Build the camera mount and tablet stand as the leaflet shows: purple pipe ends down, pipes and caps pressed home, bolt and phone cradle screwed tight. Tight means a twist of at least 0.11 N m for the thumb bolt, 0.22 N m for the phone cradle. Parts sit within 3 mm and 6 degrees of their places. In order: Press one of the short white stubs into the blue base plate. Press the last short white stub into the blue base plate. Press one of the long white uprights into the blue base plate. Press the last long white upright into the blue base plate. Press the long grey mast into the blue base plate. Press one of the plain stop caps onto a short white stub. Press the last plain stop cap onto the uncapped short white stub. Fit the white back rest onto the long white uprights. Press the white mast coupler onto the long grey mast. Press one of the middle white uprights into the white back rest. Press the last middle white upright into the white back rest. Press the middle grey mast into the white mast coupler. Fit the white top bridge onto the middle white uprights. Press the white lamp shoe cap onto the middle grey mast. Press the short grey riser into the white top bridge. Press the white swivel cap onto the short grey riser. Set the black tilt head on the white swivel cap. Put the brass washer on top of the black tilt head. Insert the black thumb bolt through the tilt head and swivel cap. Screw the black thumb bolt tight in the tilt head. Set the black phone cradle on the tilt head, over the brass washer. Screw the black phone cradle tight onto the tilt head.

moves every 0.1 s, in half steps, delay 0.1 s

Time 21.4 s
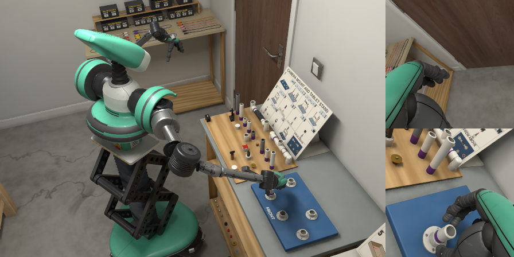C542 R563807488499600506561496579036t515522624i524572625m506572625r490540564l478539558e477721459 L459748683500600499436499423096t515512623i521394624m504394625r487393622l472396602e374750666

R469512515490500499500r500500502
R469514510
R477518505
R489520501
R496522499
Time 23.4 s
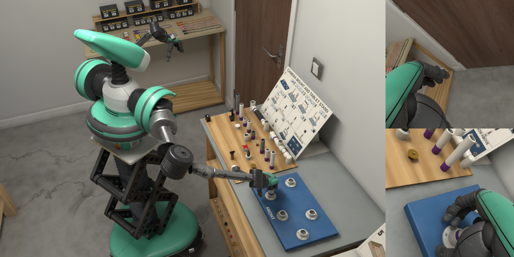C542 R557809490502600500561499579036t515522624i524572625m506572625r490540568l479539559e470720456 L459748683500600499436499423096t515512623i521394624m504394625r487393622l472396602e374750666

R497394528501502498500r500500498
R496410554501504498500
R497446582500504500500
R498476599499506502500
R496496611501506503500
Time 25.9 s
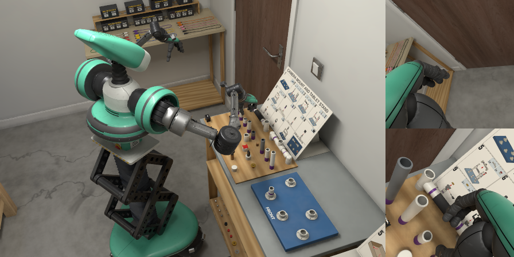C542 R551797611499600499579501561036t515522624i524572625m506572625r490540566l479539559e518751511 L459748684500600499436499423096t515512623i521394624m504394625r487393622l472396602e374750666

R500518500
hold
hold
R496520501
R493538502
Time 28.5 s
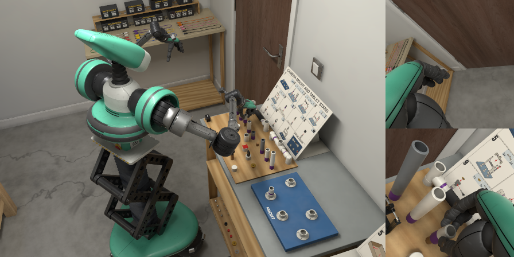C542 R550804612501600500579500561012t516534623i524561625m506561625r491540561l479540555e517755512 L459748683500600499436499423096t515512623i521394624m504394625r487393622l472396602e374750666

R502396475499498502500t501521492i498489496m500490495r500500497l500501498
R506408453
R511440424500500500500t501519493i499490496m500491496r500501498l500501498e496428425
R513472401t501518494i499491497
R513490388t501517494r499501499l500501499
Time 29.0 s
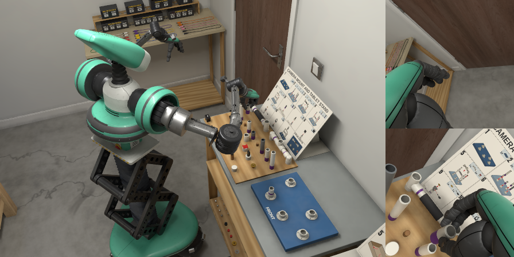C542 R552782597501600500579499561012t515534623i524561625m506561624r491541557l479541551e518738497 L459748684500600499436499423096t515512623i521394624m504394625r488393622l472396602e374750666

R513498388r499501499
R513498388t501517494
R513500388r500502499
R515500389500498500500
R515500389
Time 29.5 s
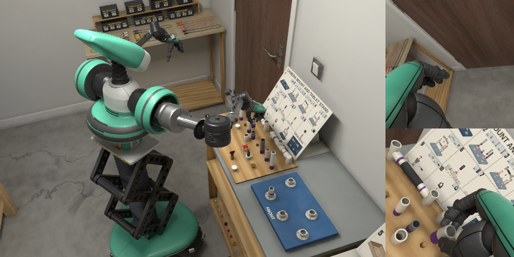C542 R556782571501600501579499561013t515534624i524561625m506561624r490542556l478542551e508711481 L459748683500600499436499423096t515512623i521394624m504394625r487393622l472396602e374750666

R516498387500500500500
R516498387
R517500389e445454483
R517500389500500500500e446476477
R518498388e448500467
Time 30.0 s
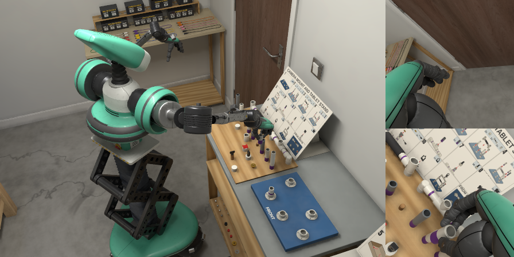C542 R560781542501600501579498561013t515534624i524561625m506561624r490543556l478542551e491691475 L459748683500600499436499423096t515512623i521394624m504394625r488393622l472396602e374750666

R518498388e447524456
R516498387498500499500e447542452
R515500389e450548455
R515500389500500500500e454548461
R515498389
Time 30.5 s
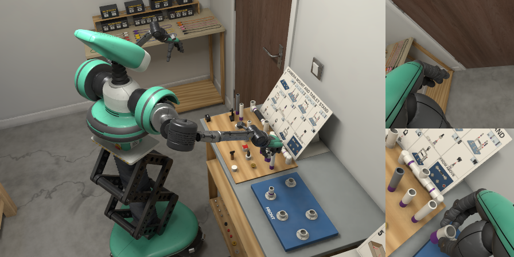C542 R564781510502600502579498561013t515534624i524561625m506561624r490543556l478542551e475700462 L459748683500600499436499423096t515512623i521394624m504394625r488393622l472396602e374750666

R516498387
R516500387498498499500
R515500389
R515500389499500497500
R516504387
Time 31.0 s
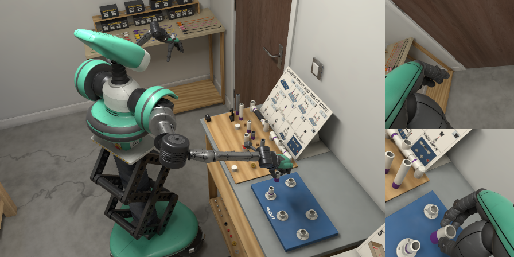C542 R568781485502600502579497562013t515533624i524561625m506561624r490543556l478542551e470710458 L459748683500600499436499423096t515512623i521394624m504394625r487393622l472396602e374750666

R516514393
R513544413500500500500
R509572437
R505580466
R502568488
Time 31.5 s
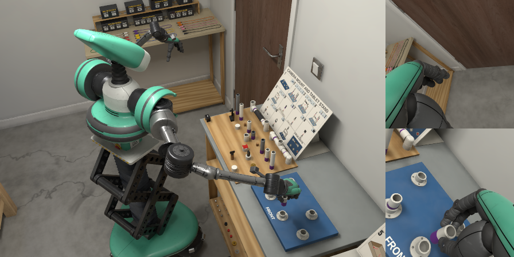C542 R571792462503600503579496562013t515533624i524561625m506561624r490543556l478542551e473721457 L459748683500600499436500423096t515512623i521394624m504394625r488393622l472396602e374750666

R500538500
R497512501
R499500502
hold
hold
R500504500499500502500
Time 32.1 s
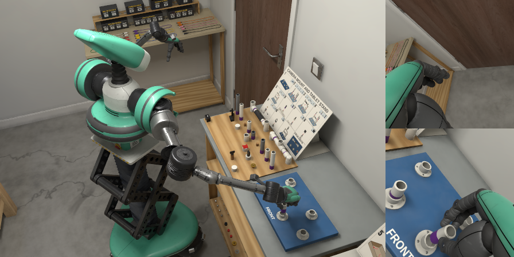C542 R571799462503600502579497562013t515534624i524561625m506561624r490543556l478542551e475726458 L459748683500600499436500423096t515512623i521394624m504394625r487393622l472396602e374749666

R500510500
R500512500
R500510500
R498508499
R498508499
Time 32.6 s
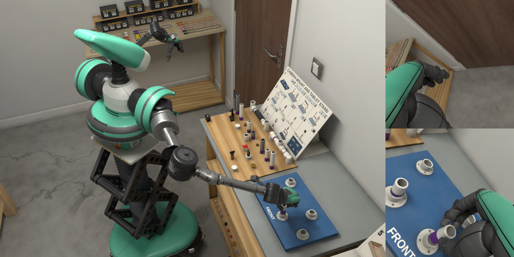C542 R571801462502600502579497562013t515534624i524561625m506561624r490543556l478542551e476727458 L459748683500600499436499423096t515512623i521394624m504394625r488393622l472396602e374750666

R500508500
R500508500
R500512500
R500516500
R500516500
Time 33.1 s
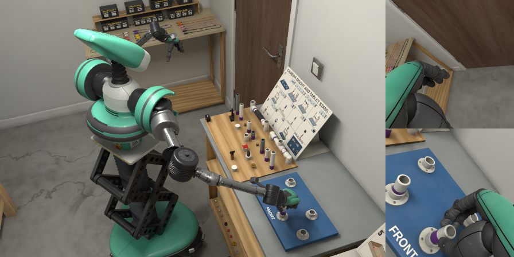C542 R571804462502600502579497562013t515533624i524561625m506561624r490543556l478542551e476728458 L459748683500600499436499423096t515512623i521394624m504394625r487393622l472396602e374750666

R500514500
R500510500
hold
Rt502517494i498491497m500492497
hold
